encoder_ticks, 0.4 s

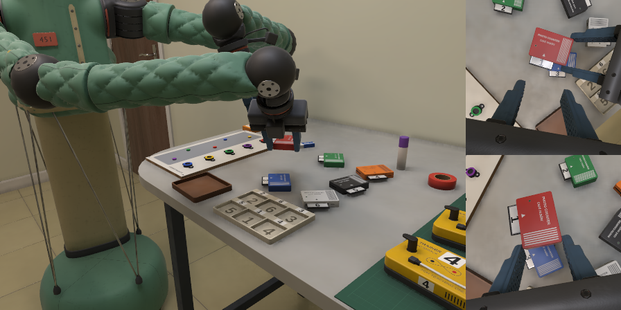R joints 72 -15 -64 39 -90 91 -85, 846 372 898, -40 41 -82, 71 70 0, 49. L joints 68 55 -65 112 62 -103 98, 766 350 970, 20 23 -95, 75 -66 0, 48. Torso joints 657. Camera 1453 -57 1141, -84 42 -33, 46 88 -5
2867,1881,1319,2496,1025,3079,1085,49,2820,2677,1305,3322,2754,873,3159,48,657

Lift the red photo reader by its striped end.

2878,1894,1321,2509,1036,3112,1062,36,2815,2674,1303,3298,2742,889,3141,48,657
